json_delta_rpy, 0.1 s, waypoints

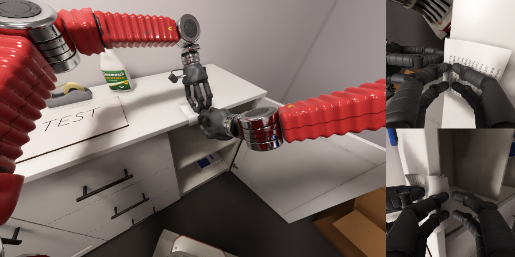R 550 77 798, 58 58 -57, -40 -41 -82, 4, tips 18 -10 146, 18 10 147, -18 10 146, -18 -10 146. L 583 105 839, -26 -31 -91, 59 70 -41, 3, tips 19 9 147, 18 -10 147, -18 -10 147, -18 10 146. Head 16 44. Camera 190 22 1118, 69 20 -70, 28 -96 0

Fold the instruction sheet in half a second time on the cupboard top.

{"right": {"position": {"x": 2.6, "y": 1.5, "z": -0.7}, "rotation": {"roll": -0.2, "pitch": 0.6, "yaw": -0.1}, "index": {"index_x": 0.0, "index_y": 0.3, "index_z": 0.1}, "middle": {"middle_x": 0.0, "middle_y": 0.3, "middle_z": -0.4}, "ring": {"ring_x": 0.0, "ring_y": 0.2, "ring_z": 0.1}}, "left": {"position": {"x": 0.2, "y": 0.5, "z": -2.3}, "rotation": {"roll": 0.3, "pitch": 0.0, "yaw": -0.8}, "grip": 0.07, "thumb": {"thumb_x": -0.1, "thumb_y": 6.2, "thumb_z": 2.1}, "index": {"index_x": 0.0, "index_y": 0.6, "index_z": -0.3}, "middle": {"middle_x": 0.0, "middle_y": -0.1, "middle_z": 0.0}, "ring": {"ring_x": 0.0, "ring_y": 1.2, "ring_z": 0.4}}, "head": {"pan": 0.6, "tilt": 0.5}}
